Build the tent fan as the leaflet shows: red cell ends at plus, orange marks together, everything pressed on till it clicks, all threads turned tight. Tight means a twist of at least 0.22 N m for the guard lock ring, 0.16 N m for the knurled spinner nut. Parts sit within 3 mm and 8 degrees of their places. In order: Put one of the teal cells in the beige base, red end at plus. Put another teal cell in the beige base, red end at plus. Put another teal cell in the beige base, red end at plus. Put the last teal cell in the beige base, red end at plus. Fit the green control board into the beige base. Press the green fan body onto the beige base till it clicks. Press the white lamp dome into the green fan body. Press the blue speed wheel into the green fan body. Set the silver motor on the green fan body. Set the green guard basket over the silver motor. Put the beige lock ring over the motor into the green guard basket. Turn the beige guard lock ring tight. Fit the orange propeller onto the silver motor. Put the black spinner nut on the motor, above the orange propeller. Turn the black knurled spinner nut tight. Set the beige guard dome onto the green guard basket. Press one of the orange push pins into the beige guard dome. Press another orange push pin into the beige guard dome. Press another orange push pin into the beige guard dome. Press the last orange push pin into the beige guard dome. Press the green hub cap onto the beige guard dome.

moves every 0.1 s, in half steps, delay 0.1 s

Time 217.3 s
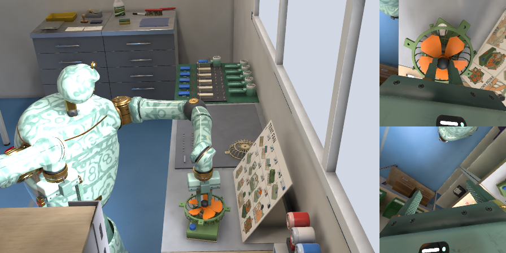C530 R399707492500600500563500578110e332667468 L505747541500600500600500500026e499690614

L499504502503602499500
L499504502502602501500
L499504502502604501500
L499504502502604501500
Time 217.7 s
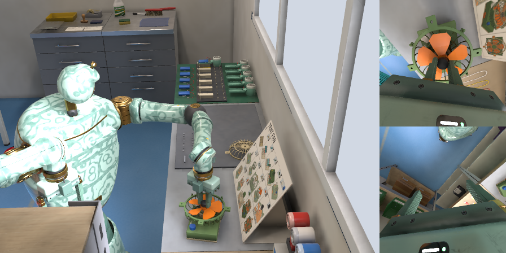C530 R399707492500600500563500578110e332667468 L505747541501600500572500431026e500695613

L499504502503602499500
L500504500503602499500
L500504500502602501500
L500504500502602501500
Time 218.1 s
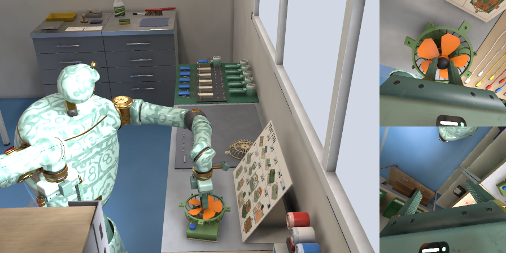C530 R399707492500600500563500578110e332667468 L505747541501600500504500400026e499701613

L500504500500604500500
L500504500500604500500
L500504500500602500500
L500504500501602498500
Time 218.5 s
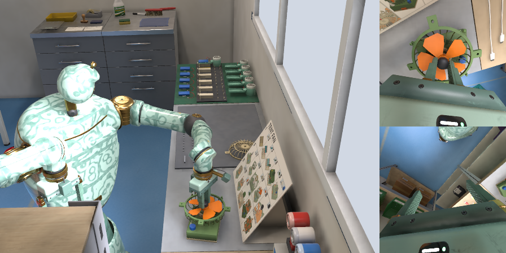C530 R399707492500600500563500578110e332667468 L505747541500600499433500426026e499706612

L500504500501602498500
L500504500500602500500
L501504498500580500500
L499502497500540500500
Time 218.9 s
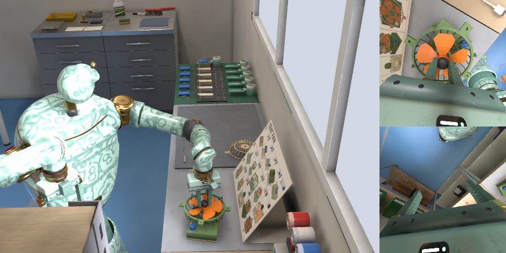C530 R398707492500600500563500578110e332667468 L505747541500600499400500493026e498712611

hold
hold
hold
L500502500500500500510
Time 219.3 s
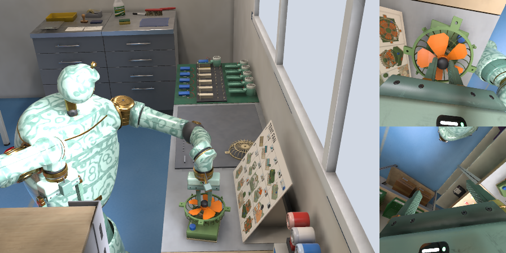C530 R399707492500600500563500578110e332667468 L505747541500600499401500511026e497713611

hold
hold
L498500499
L498498499499486497500
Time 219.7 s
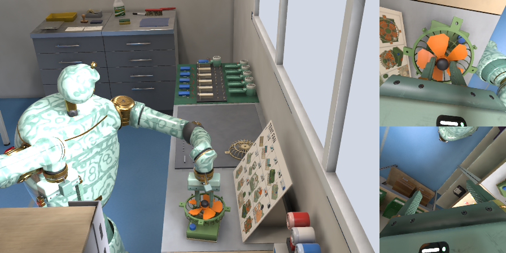C530 R399707492500600500563500578110e332667468 L505748541499600499401500511036e497713611

L498498499498460499500e501496503
L499498502498434499500
L501498503500414500500
L501496503500402500500
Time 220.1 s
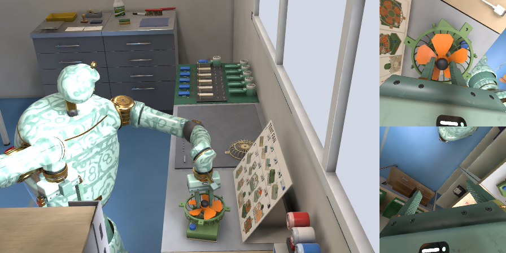C530 R399707492500600500563500578110e332667468 L505747541501600499403500475036e497712611

L500496500498398499500
L499498502498398499500
L499498502498398499500
L499498502498398499500
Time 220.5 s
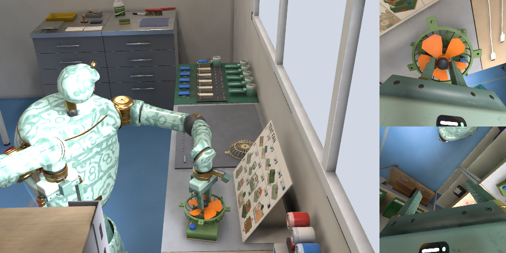C530 R399707492500600500563500578110e332667468 L505747541501600499447500415036e499705613

L499498502500398500500
L499500502499398502500
L499500502498398499500
L499498502498398499500
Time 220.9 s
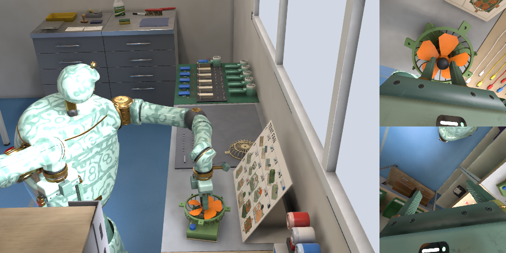C530 R399707492500600500563500578110e332667468 L505747541501600500521500402036e500699613

L498498499498398499500
L498498499500398500500
L497498501500398500500
L499498502498398499500
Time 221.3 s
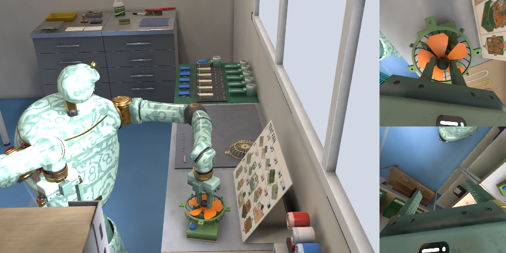C530 R399707492500600500563500578110e332667468 L505747541501600501583500444036e500694613

L499500502498398499500
L497500501498396499500
L497498501498398499500
L500498500498398499500
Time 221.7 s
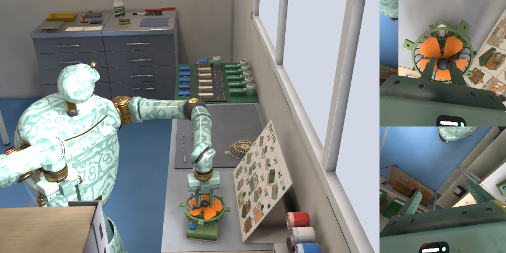C530 R399707492500600500563500578110e332667468 L505747542500600501598499518036e499688613

L500498500497398501500
L498498499497398501500
L497498501500398500500
L497498501500398500500
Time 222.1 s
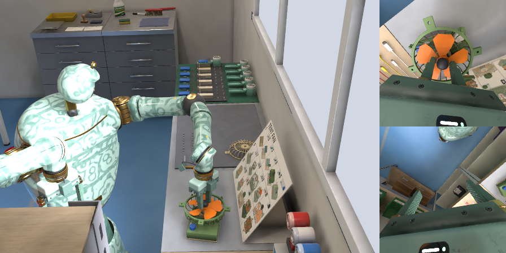C530 R399707492500600500563500578110e332667468 L505747541499600500558500582036e498683613

L500498500498398499500
L500500500498398499500
L500498500500398500500
L500498500500420500500
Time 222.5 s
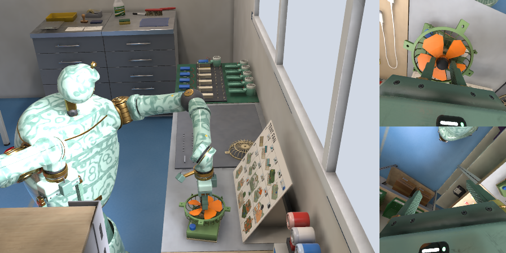C530 R399707492500600500563500578110e332667468 L505747541499600500485500599036e497677612

L499498502498462499500
hold
L499500502500500500500
hold
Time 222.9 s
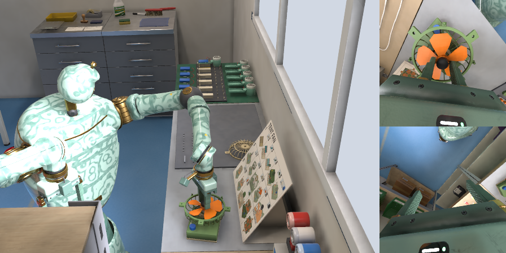C530 R399707492500600500563500578110e332667468 L505747541499600499459501591036e496675612

L500500500500500500464
hold
L499498502
hold
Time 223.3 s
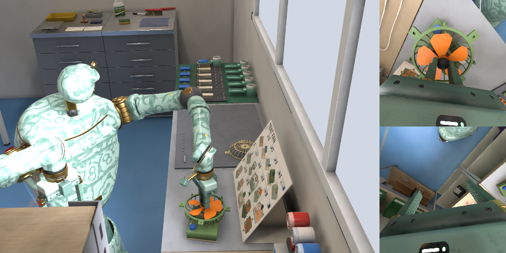C530 R399707492500600500563500578110e332667468 L505747541499600499459500591026e496675611

L497498501500514500500
L499500502502540501500
L499500502502566501500
L497500501502586501500
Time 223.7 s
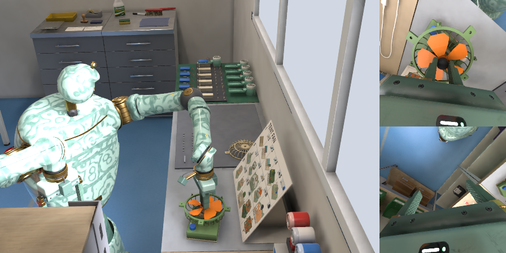C530 R399707492500600500563500578110e332667468 L505747541499600500478500598026e496676612

L497502501500598500500e507524504
L497502501502602501500
L499502502502602501500
L499504502502602501500
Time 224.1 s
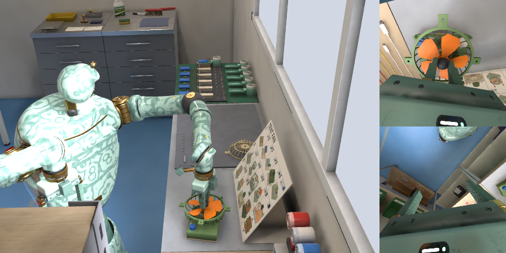C530 R399707492500600500563500578110e332667468 L505747541500600500549500587026e498681612

L499504502502602501500
L499504502502604501500
L499504502502604501500
L499504502502602501500
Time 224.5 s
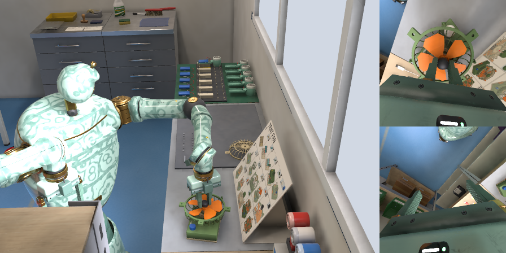C530 R399707492500600500563500578110e332667468 L505747541500600500596500528026e499687613

L499504502502602501500
L499506502503602499500
L499506502503602499500
L499506502502602501500
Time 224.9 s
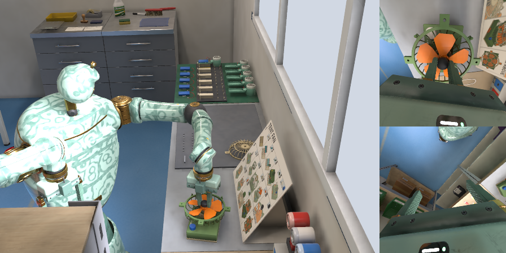C530 R398707492500600500563500578110e332667468 L505747541501600500589500454026e500693613

L499506502502604501500
L499506502503604499500
L500506500503602499500
L500506500502602501500
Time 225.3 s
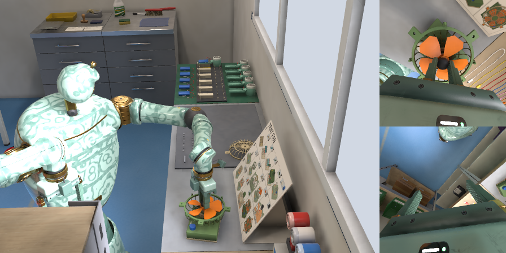C530 R398707492500600500563500578110e332667468 L505747541501600500531500405026e500698613

L500506500502602501500
L500506500500604500500
L500506500500604500500
L500506500500602500500
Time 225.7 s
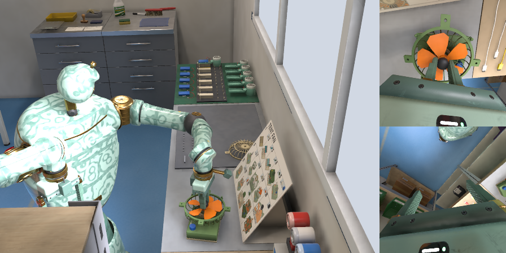C530 R398707492500600500563500578110e332667468 L505747541500600499456500410026e499704613

L498508499501594498500
L498508499501580498500
L498508499502572501500
L498506499502568501500
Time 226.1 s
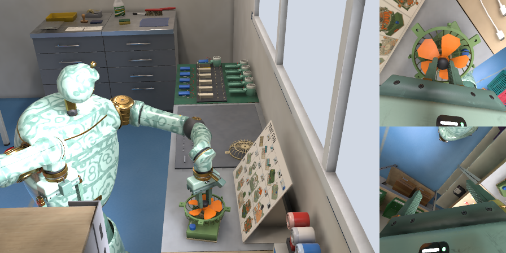C530 R399707492500600500563500578110e332667468 L505748541501600499411500455025e498709612

L498506499502554501500
hold
L497506501500510500500
hold
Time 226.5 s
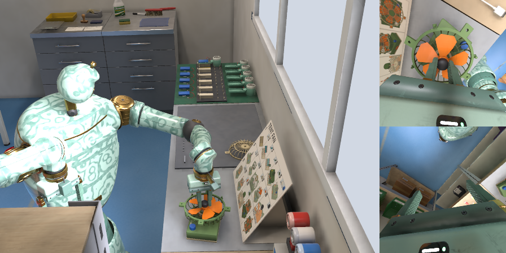C530 R398707492500600500563500578110e332667468 L505748541500600499402500483025e497711611

hold
L497506501502502501510
hold
hold
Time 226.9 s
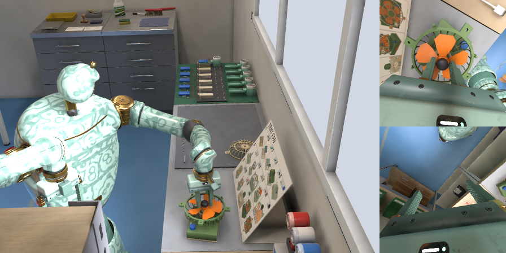C530 R398707492500600500563500578110e332667468 L505748541500600499401500484034e497711611

hold
L497498501
L497484501500500500500
L500458506500498500500
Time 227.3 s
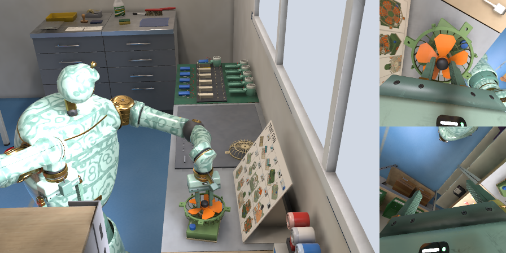C530 R399707492500600500563500578110e332667468 L505747541500600499401500484035e497711611

L502432515500494500500
L507430540498486499500
L512452577500476500500
L517478601500468500500
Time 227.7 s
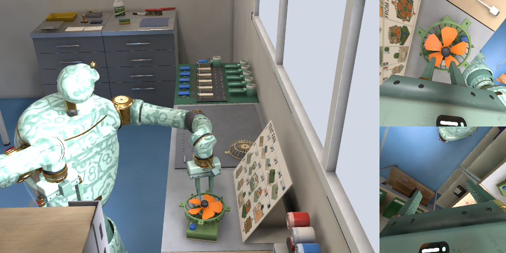C530 R398707492500600500563500578110e332667468 L506735547501600499403501477035e500702615

L516496610499464502500
L518506610501464503500
L518510610501464503500
L522512612502464501500
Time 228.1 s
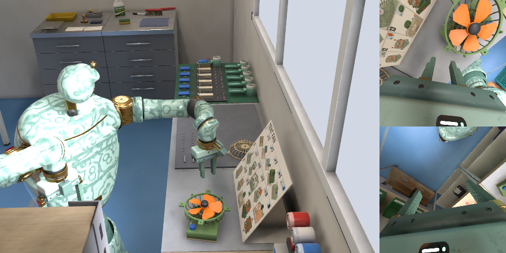C530 R399707492500600500563500578110e332667468 L510734571501600499412500453035e502699638

L526514611502464501500
L529516608502464501500
L533518604500464500500
L539516604500464500500
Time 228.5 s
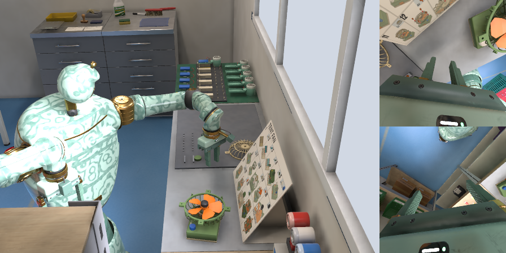C530 R399707492500600500563500578110e332667468 L516737594501600499427500431035e497699660

L543518603502466501500
L544518600502466501500
L548518596500466500500
L552520596500466500500
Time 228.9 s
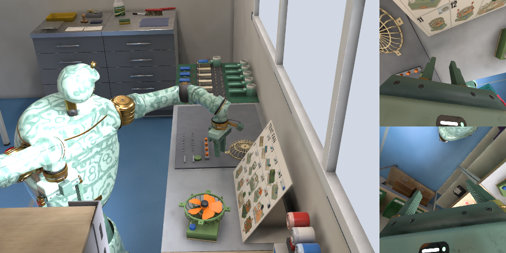C530 R399707492500600500563500578110e332667468 L525741616500600499448500415035e489699676

L554522594502464501500
L557522593502464501500
L560520590501466498500
L563522589501466498500
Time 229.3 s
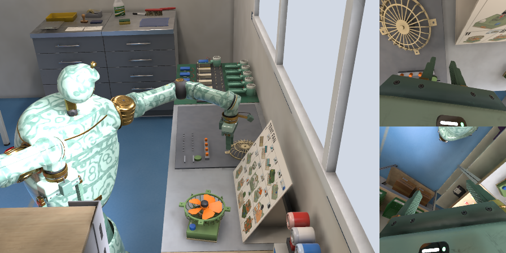C530 R399707492500600500563500578110e332667468 L537746636500600500472499404035e483698683

L564524585501466498500
L563528580501466498500
L559534573503468499500
L544536555502476501500
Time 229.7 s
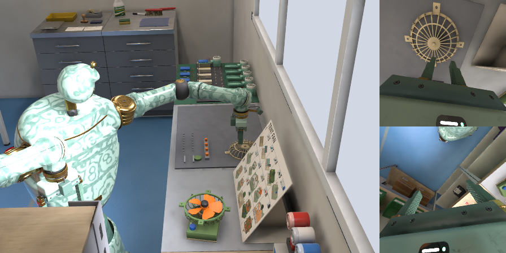C530 R399707492500600500563500578110e332667468 L551752654500600499498499400035e483699683

L524532530501486498500
L509522511501494498500
L502510501
hold
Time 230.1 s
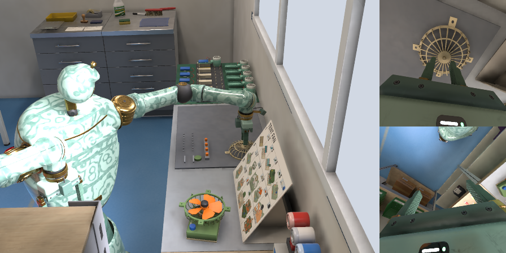C530 R399707492500600500563500578110e332667468 L556758661500600500507500400035e486701680

hold
hold
hold
L501508496500500500493
L504518495
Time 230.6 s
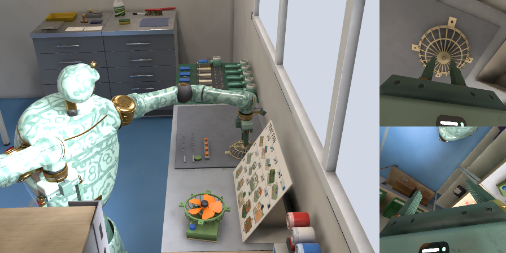C530 R399707492500600500563500578110e332667468 L556758660500600500507500400035e486701680

L503522497500502500500
L502520501
L499512502
hold
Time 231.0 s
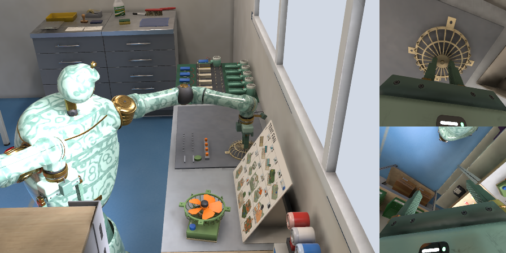C530 R399707492500600500563500578110e332667468 L556763660500600500506500400028e487703679

hold
hold
L500498500500500500472
hold
L498500499
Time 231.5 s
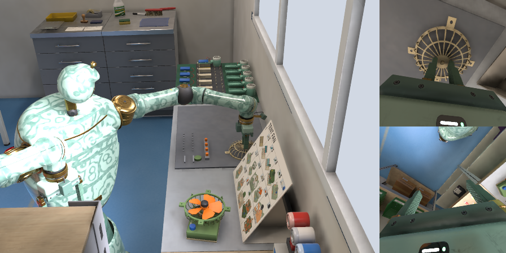C530 R399707492500600500563500578110e332667468 L556763660500600500506500400013e487703679

hold
L498492499
L500480500
L498456499
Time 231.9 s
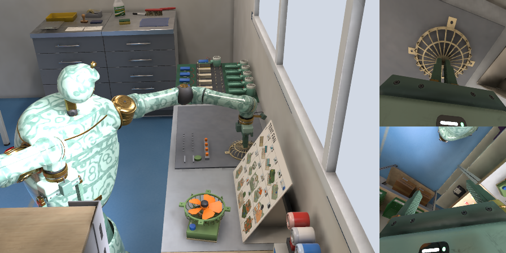C530 R399707492500600500563500578110e332667468 L556762660500600500506500400008e486703679

L494430498
L474422488500492500500
L448428471500480500500
L428438461500474500500
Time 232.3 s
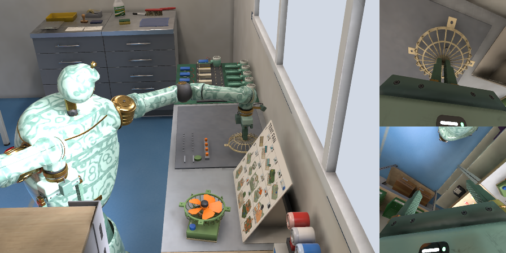C530 R399707492500600500563500578110e332667468 L554750658500600500508500400008e485699681

L417446456500472500500
L419456445497470501500
L422464434497470503500
L432470422499470504500
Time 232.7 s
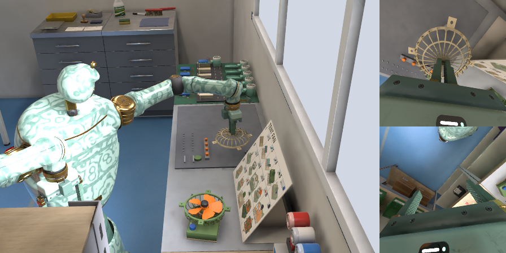C530 R399707492500600500563500578110e332667468 L538738649502600500529500404008e478695689

L441474415499470502500
L447480406500470500500
L453484402499470502500
L458488399497470501500e543506448
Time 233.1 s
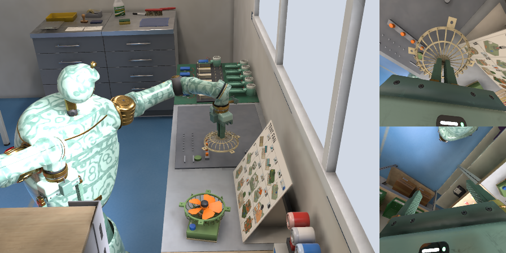C530 R399707492500600500563500578110e332667468 L525732631501600500549500413008e481696686

L464490399498472499500e542500444
L467490398498472499500
L469492396499470502500
L472494395499470502500
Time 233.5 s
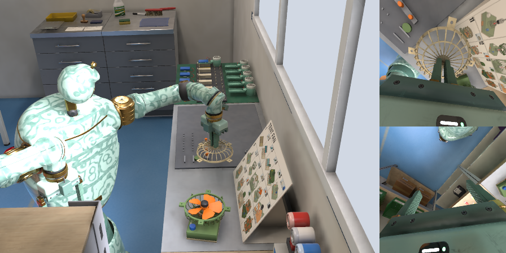C530 R399707492500600500563500578110e332667468 L517730609501600500567500426008e491696673

L476494396498470499500
L478496397498470499500
L478498397498470499500
L480498395498472499500
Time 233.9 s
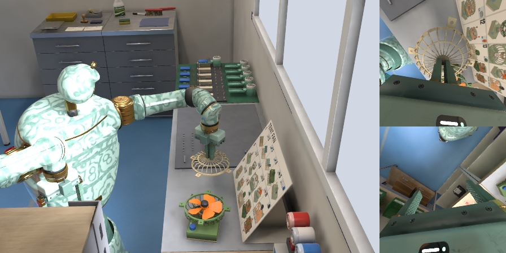C530 R399707492500600500563500578110e332667468 L512729586500600501582501442008e499694654

L483498394498472499500
L483500394498470499500
L484502395499470497500
L485504399499472497500
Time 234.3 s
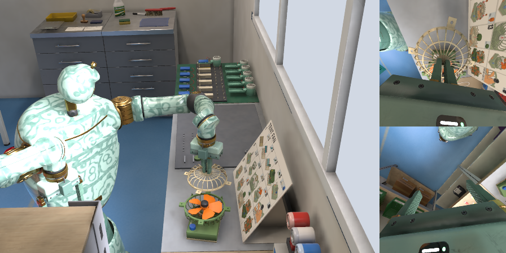C530 R399707492500600500563500578110e332667468 L508729563500600501592501462008e502691633

L485508405496474499500
L491514428496480499500
L495518461498490499500
L498516485498496499500
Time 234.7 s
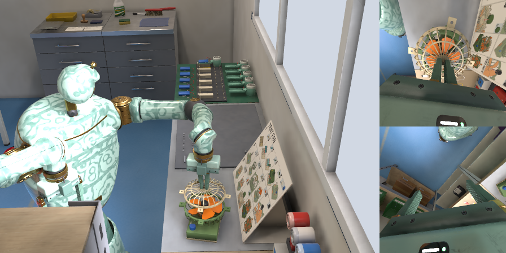C530 R399707492500600500563500578110e332667468 L505731544500600501598500480008e500690614

L499508496
L499502497
hold
hold
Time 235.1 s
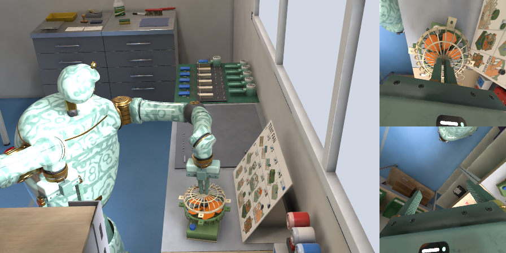C530 R399707492500600500563500578110e332667468 L505733541501600500598499481008e499691612

hold
hold
L499510502499500502500
L499522504
L499528504
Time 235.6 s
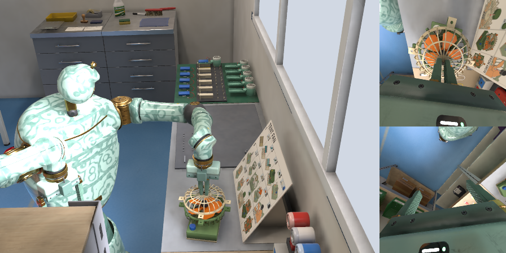C530 R399707492500600500563500578110e332667468 L505735541500600500598500481008e499692612

L499528502502500501500e500526500
L499522502
L499516502
L500508500
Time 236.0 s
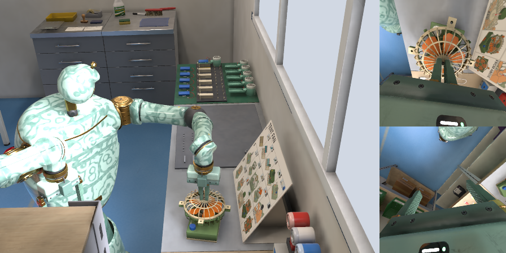C530 R399707492500600500563500578110e332667468 L505741541499600501598501481008e499697612

hold
hold
hold
L497502501500500500515
hold
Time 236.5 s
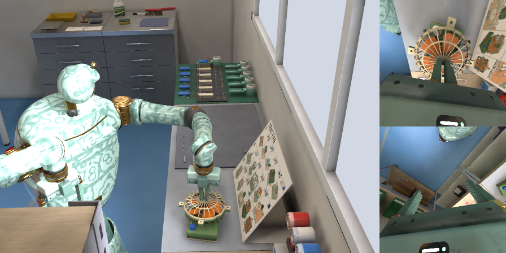C530 R399707492500600500563500578110e332667468 L505741541499600501598501481008e499697612

hold
hold
L500494500
L499482502
L503468518
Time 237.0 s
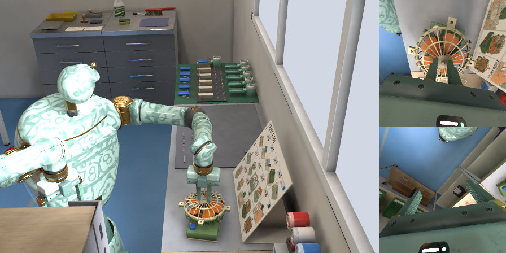C530 R399707492500600500563500578110e332667468 L505741541499600501598501481023e499697612

L509458547498502499500
L512464575
L514480596500502500500
L515496605
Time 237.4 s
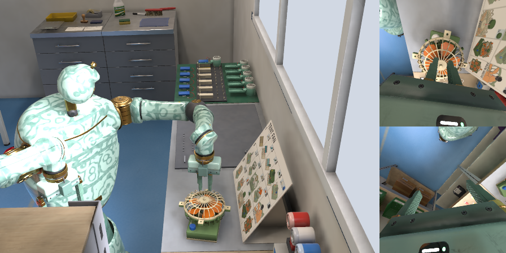C530 R399707492500600500563500578110e332667468 L506734550500600499598500480023e501693622

L515506607502502501500
L513514607
L509518607501502503500
L506522609
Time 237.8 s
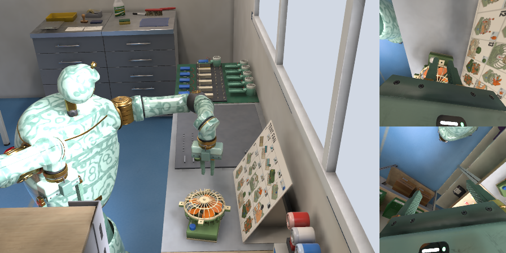C530 R399707492500600500563500578110e332667468 L510734573500600500598500479023e501694644

L504524608502502501500
L503524606502504501500
L503524606
L503526606500502500500
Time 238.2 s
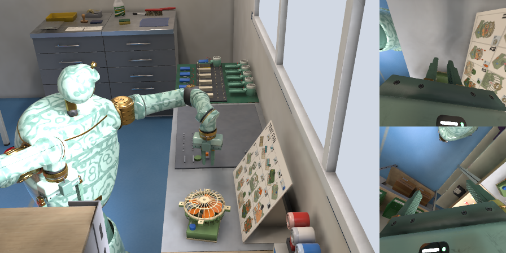C530 R399707492500600500563500578110e332667468 L511739596500600500597500477023e495697665

L501528605500502500500
L501528605
L501528605502502501500
L500528602
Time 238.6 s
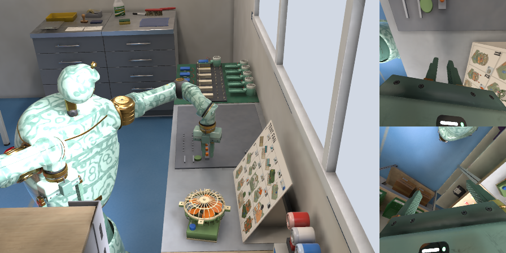C530 R399707492500600500563500578110e332667468 L511746619500600499597500476023e482697685

L500532602500502500500
L499538596500502500500
L499544585
L500544561502502501500
